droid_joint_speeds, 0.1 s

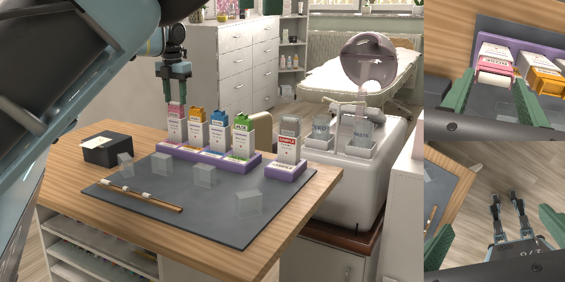R joints 154 -2 -83 55 -57 115 -112, 431 33 506, 0 0 -100, 0 -100 0, 110. L joints -38 105 49 36 105 -88 5, 372 792 178, 0 0 -100, 72 -69 0, 51. Torso joints 437. Base. Camera 288 -479 534, 14 92 -37, 99 -17 -4

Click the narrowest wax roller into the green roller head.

[0.00, 0.01, 0.00, 0.01, 0.00, 0.00, 0.00, 0.00, 0.21, -0.02, -0.02, 0.06, -0.13, -0.12, 0.04, 0.54, 0.000, 0.000, 0.000, 0.00]
